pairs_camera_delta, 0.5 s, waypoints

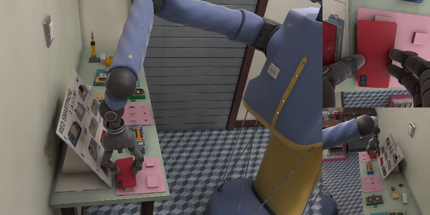R -129 215 1008, 8 80 60, 98 -17 10, 41, tips 0 -32 178, 15 32 179, -15 32 179. Camera 800, 7 -82 -56

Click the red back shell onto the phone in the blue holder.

position x=+6 y=-75 z=+51 rotation rx=-0.6 ry=-0.9 rz=+2.7 grip=-15 thumb thumb_x=+0 thumb_y=+12 thumb_z=-3 index index_x=+0 index_y=-9 index_z=-2 middle middle_x=+0 middle_y=-8 middle_z=-2
